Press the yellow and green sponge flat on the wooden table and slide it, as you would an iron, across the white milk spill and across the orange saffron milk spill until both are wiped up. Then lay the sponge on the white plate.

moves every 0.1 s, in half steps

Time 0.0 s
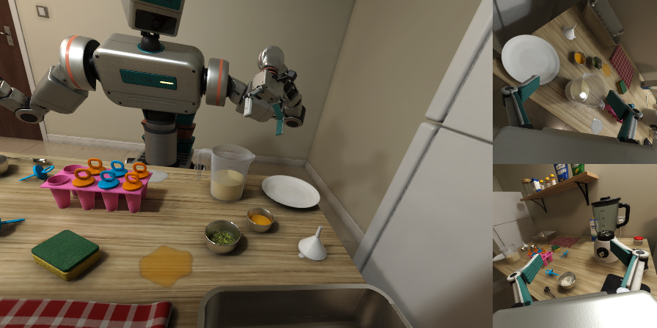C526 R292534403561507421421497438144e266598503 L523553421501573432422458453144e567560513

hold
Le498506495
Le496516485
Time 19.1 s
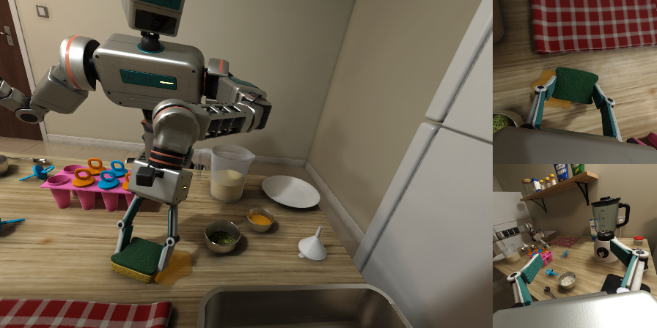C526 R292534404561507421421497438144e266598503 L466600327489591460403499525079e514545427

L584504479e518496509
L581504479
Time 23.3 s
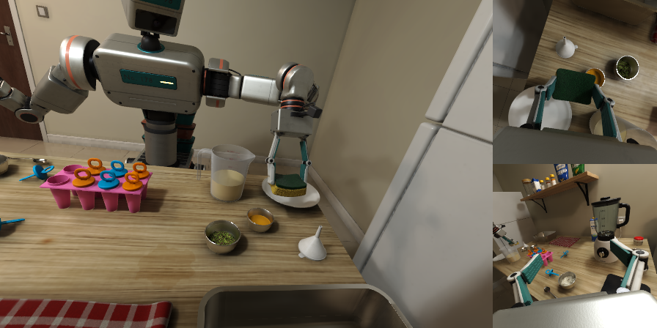C526 R292534403561507421421497438144e266598503 L541575381508591459402500480078e565534485

L559518640502482501500
L556530636502482501500
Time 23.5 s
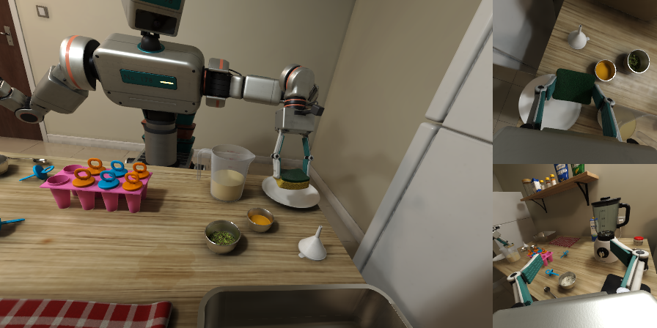C526 R292534403561507421421497438144e266598503 L546576392510591460403499475078e568535496

L549546619502482501500
L539558597502484501500
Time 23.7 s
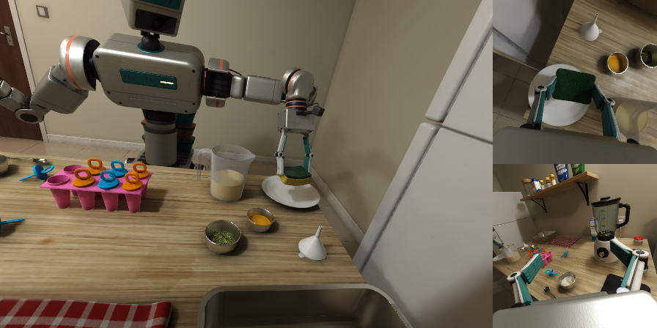C526 R292534403561507421421497438144e266598503 L550579402512591460405499470078e569536507

L526566566502488501500
L515564538502490501500
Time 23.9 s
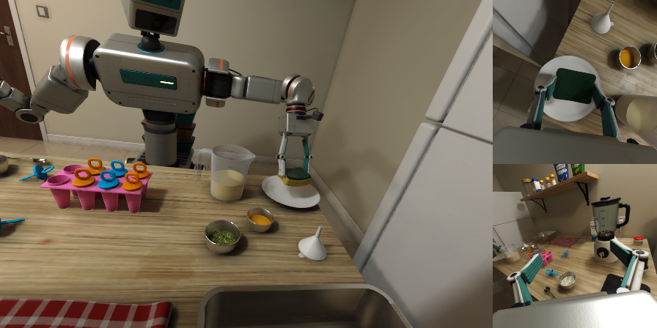C526 R292534403561507421421497438144e266598503 L553584409513591461406499466078e569536514

L506548519
hold
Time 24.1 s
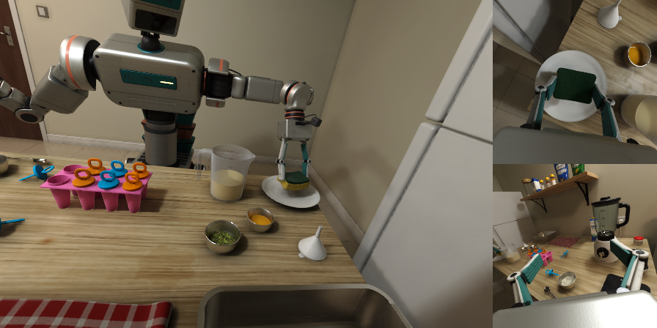C526 R292534403561507421421497438144e266598503 L554589411514591461407499464078e569537517

hold
hold
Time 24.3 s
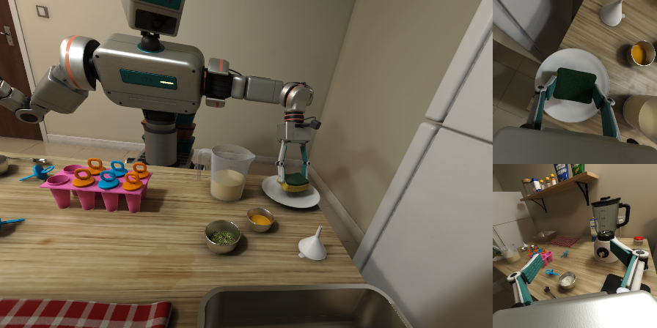C526 R292534403561507421421497438144e266598503 L554590411514591461407499464078e569537517

hold
L500520500
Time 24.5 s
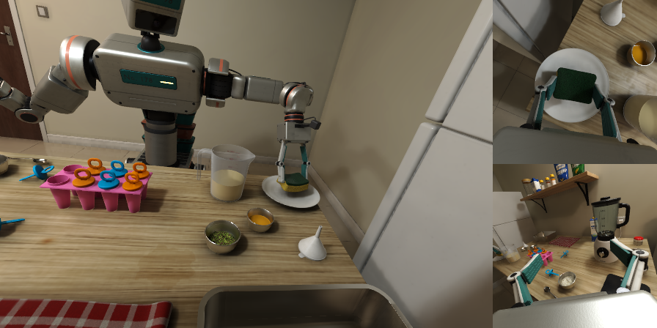C526 R292534403561507421421497438144e266598503 L554590411514591462407499464078e569537517

L500538500
L500550500
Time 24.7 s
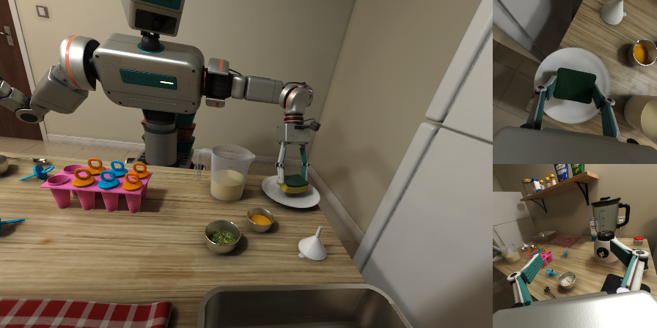C526 R292534403561507421421497438144e266598503 L554592411514591462407499464078e569537517

L500546500
L500530500
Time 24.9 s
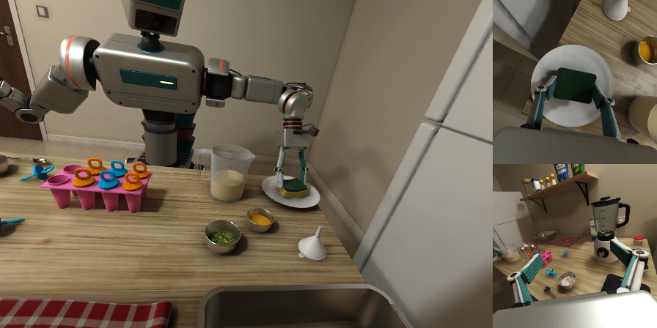C526 R292534403561507421421497438144e266598503 L554595411514591462407499464078e569537517

L500516500
hold
